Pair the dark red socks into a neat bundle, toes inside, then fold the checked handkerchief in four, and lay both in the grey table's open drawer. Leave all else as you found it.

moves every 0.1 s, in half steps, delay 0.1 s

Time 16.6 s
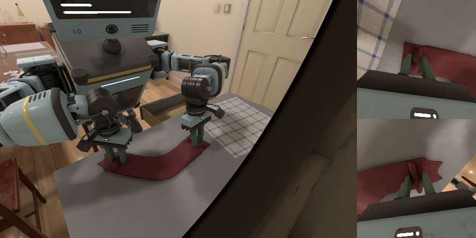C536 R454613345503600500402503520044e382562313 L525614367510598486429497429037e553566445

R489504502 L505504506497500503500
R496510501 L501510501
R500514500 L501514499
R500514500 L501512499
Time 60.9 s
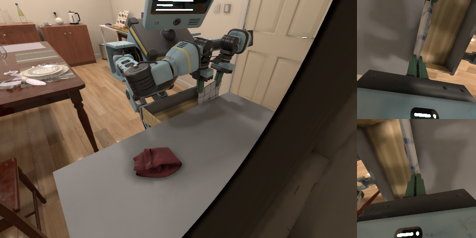C536 R533597444508599507565500424003e471562394 L558600465486598487435500576003e610550535

R456544547511498509500 L463548546512502507500
R450562555517498515500 L459560552518504513500e507530502
R452570554518498516500e497530500 L459566552518504516500e506532500
R453574552518498516500e499554501 L462568550517504515500e503536500
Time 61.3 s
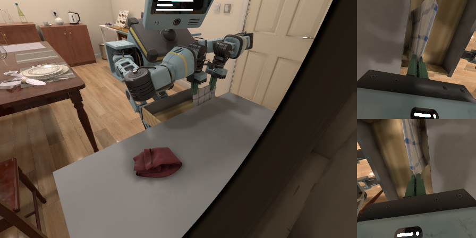C536 R525607453501599515566511425003e470569393 L551611474480598496436490577003e611556535

R455572551517496515500 L462568550517504515500
R452574551517496515500 L460570548518504513500
R453572549517498515500 L462568547517504512500
R456570547514498515500 L465564544514504512500
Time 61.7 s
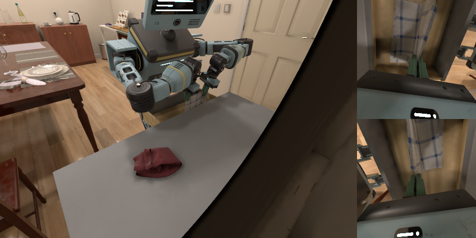C536 R516623464491596527565526429003e469584394 L542626484470595509441474576003e612566534

R460566543511498512500 L470558542511502509500
R466556534 L475548535508502506500e499524496
R475544523503498503517 L481534526504502502517e499514496
R484516512 L490510515
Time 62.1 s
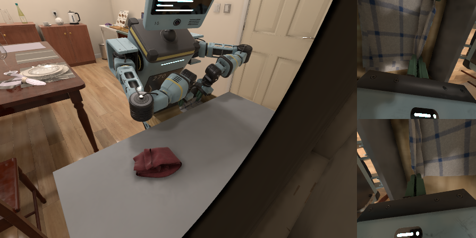C536 R508637473485593533564535432007e468594396 L535638493465592516444465575009e611572533

R494492505 L497490508
R499488501 L500488503
hold
hold
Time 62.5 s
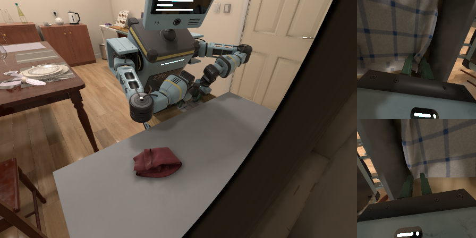C536 R507636474484593534564536432020e468593396 L534637494465592516444465575020e612572533

hold
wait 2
R500474500501500501500 L499474501503500503500
R501448499503500503500 L499448501
R512430486500500500500 L507430490500500500500
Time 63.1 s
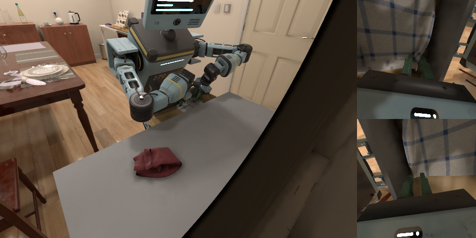C536 R508629473483592535564537432020e469590396 L534630494464592517444464575020e612569534

R525420471497502497507e509444492 L519420477496498496500
R537416457492502494500e507434490 L531416463492498494500
R543418446488502490508e507432493 L538418456489498491500
R536428433488504490500e488442487 L540424457489498488500e494452505
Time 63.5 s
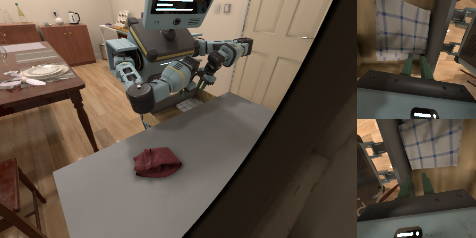C536 R514612465488595529565530430034e470577394 L540614486468594512442471576020e611559536

R521440417488506493508 L537434463490498490500e494456505
R500458404490510495500 L531454474493498490500
R486478398492512497508 L526476487497498491500
R478490395493512498500 L522484491497498491500
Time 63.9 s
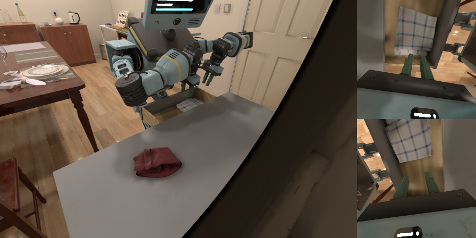C536 R515603445494597523561522423050e459570389 L547603481475597506439479576020e610552537

R474490393493512498508 L521484494497500491500
R474492393493512498500 L521484494499500493500
R474492393492514500508e430488489 L521486494499498493500
R474492393492514500500e431468494 L520488492497498491500
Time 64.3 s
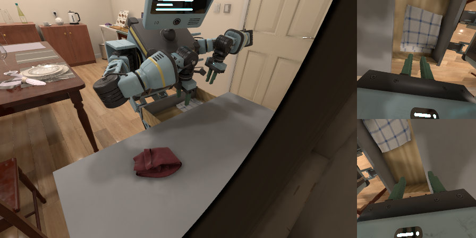C536 R509601421497598518553517417066e442569385 L552600479480598505437484576020e610550538

R472490394492512500508e436472497 L520486495497500491500
R472490394492512500500e448486500 L520486495499500493500
R474492393492512500508 L521486494499500493500
R474492393492512500500 L521486494497500491500
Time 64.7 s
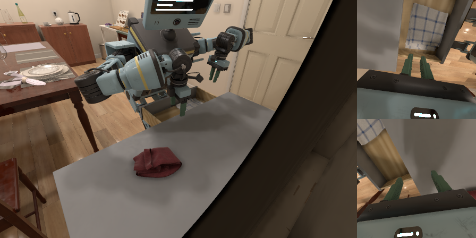C536 R503599395500599512544511411082e430565385 L557596478487599503436489576020e610548538

R472492394492512500508 L520486492497500491500
R474490393492512500500 L520486492499498493500
R474490393493512501508 L520486495499498493500
R474492393493512501500e493486501 L520486495497500491500
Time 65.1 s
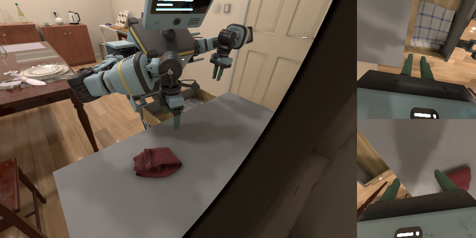C536 R497597374500600508537507407098e425565385 L561593476492600502435493576020e609546539

R474492393492514500507 L521484494497500491500
R472490394490514501500 L520484492499500493500
R473490399490512501505 L519486494499500493500
R480492414493508501500 L516490496499500493500
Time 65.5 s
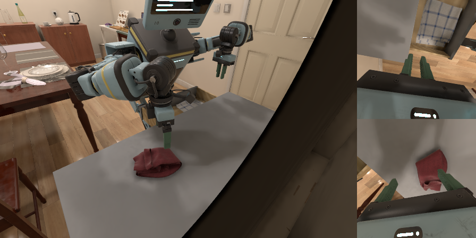C536 R491595351500600503527503404110e426562385 L565590475498600500435498576020e609544539

R485494437494506500500 L513492496
R494498467496504501500 L509496497500500497500
R499500490
hold
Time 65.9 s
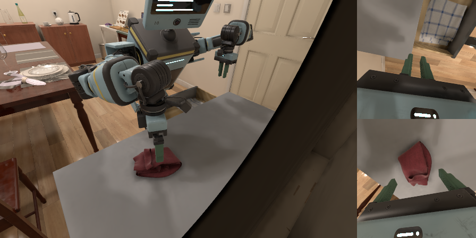C536 R488594343500600501525501403110e429561385 L567589474500600500435500576020e609544539

hold
hold
hold
R500516500
R499536499
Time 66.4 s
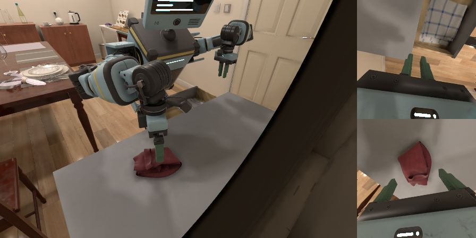C536 R488595343500600500525500403110e428562385 L567589475500600500435500576020e609544539

R497554497
R496562498
R497560500e489520500
R500552500e490514501
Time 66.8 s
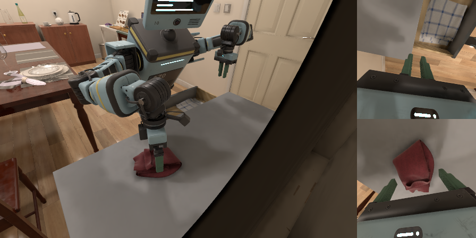C536 R488609342500600500524500403110e426567385 L567589474500600500435500576020e609544539

R501544501 Le498492504
R500536500501500499481
R500520500
R500506500500500497468
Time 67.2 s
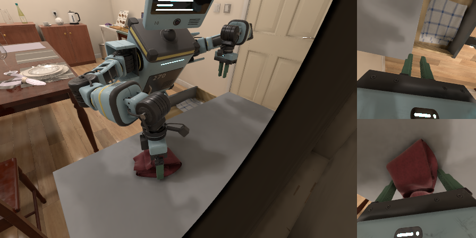C536 R488615342500600500524500403091e425570385 L567589474500600500435500576020e608543539

hold
R500502500501500499490
R501502501503500497490
R501502501502500496490
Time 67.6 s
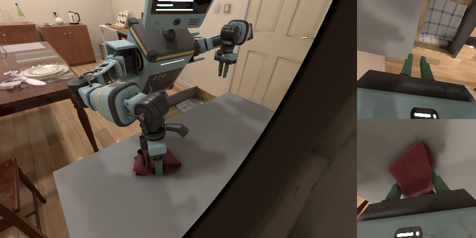C536 R488615342502600501524500403062e424570385 L567589475500600500435500576020e608543539

R501502501500500497490
R501502501501500499490
R500502500501500499490
R500500500501500499490
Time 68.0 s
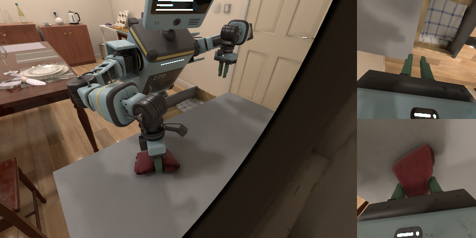C536 R488615343504600501524500403043e424570385 L567589475500600500435500576020e608543539

R500488500500500500490
R500470500
R500450500498500504497
R497440500498500507500
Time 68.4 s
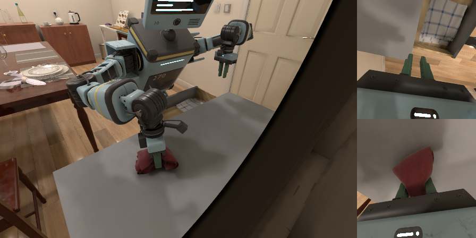C536 R488609343503600501524500403031e424568385 L567589474500600500435500576020e608543539

R499446499
R499462499500500503500
R500480500500500503500
hold
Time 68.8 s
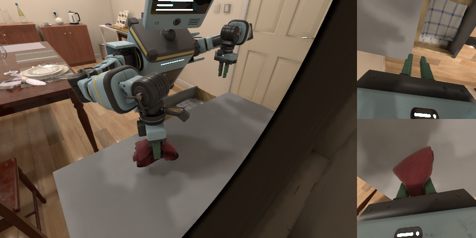C536 R488601343500600500524500403031e427564385 L567589474500600500435500576020e608543539

R500500500500500500504
hold
R500500500500500500497
hold
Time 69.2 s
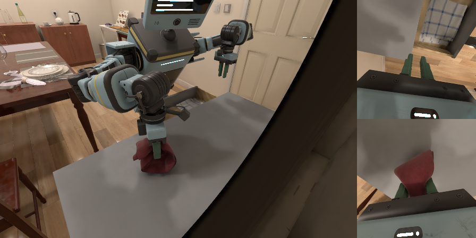C536 R488601343500600500524500403032e427564385 L567589474500600500435500576020e608543539

hold
hold
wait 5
R501496521500496503500
R503494547500492503500
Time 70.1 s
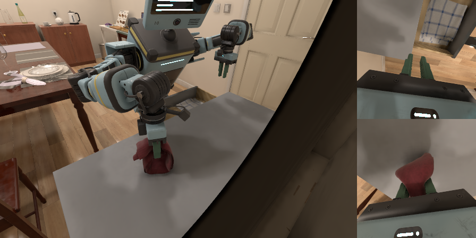C536 R488601343500600500524500403032e426564385 L567589474500600500435500576020e608543539

R505490572500488503500
R506488591498484504490e473494503
R508486599498484504490e479488504
R508486599498484504490e484480504
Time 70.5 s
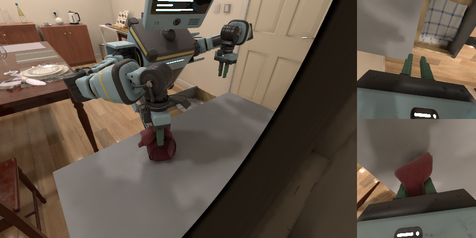C536 R489598360497600498534499406025e421563386 L567589474500600500435500576020e608543539

R508486599500484506500e494478503
R507488601500484506500e497472503
R507490601501484504500e504472502
R508494599500484503500e511478503
